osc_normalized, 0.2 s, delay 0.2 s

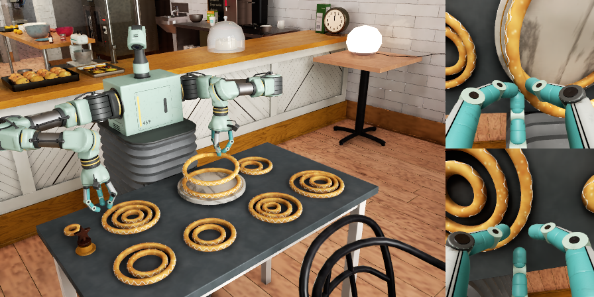R 328 -354 44, 8 7 -99, -74 -67 -10, 28, tips 0 -22 147, 18 11 146, -19 11 146. L 362 133 110, 6 -9 -99, 53 -84 10, 7, tips 0 16 147, 7 -7 144, -5 -6 143. Base. Camera 1534 -763 759, -73 56 -40, 62 78 -3

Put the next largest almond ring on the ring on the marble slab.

[0.000, 0.000, 0.000, 0.000, 0.000, 0.000, 0.61, 0.000, 0.000, 0.000, 0.000, 0.000, 0.000, 0.000, 0.000, 0.000, 0.002, 0.006, -0.122, 0.000, 0.000, 0.000, 1.00, 0.000, 0.000, 0.000, 0.000, 0.000, 0.000, 0.000, 0.000, 0.000, 0.000, 0.000, 0.000]
